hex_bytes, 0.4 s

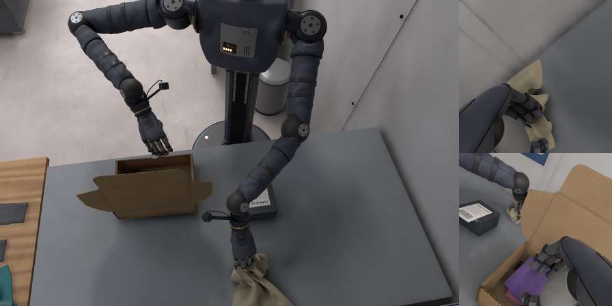R -194 1004 601, 29 95 -8, 32 -18 -93, 36, tips 15 22 124, 21 72 125, 4 72 125, -13 73 122, -28 75 109. L 56 1156 254, 1 100 -6, -17 6 98, 29, tips 13 -24 124, 22 -68 126, 4 -68 126, -13 -69 122, -28 -71 109. Base. Camera 1196, 2 87 49, 100 -3 0

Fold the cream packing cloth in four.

800800800800800800A078008008008008008008008008008008008008008008007FF7F985F8338187B7B0680C7F2801800800800800800800800800800800800800800800800
